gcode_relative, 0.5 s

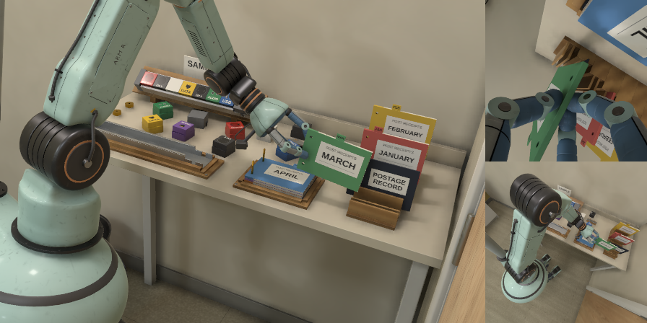R 449 -174 121, 29 -79 -54, 94 35 -1, 0, tips 0 -12 146, 5 4 145, -5 4 144. Base. Camera -449 -803 698, 64 59 -49, 70 -71 7

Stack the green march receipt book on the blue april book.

G91 G1 X-12.8 Y53.8 Z0.5 A-8.4 B28.0 C1.8 S27.5
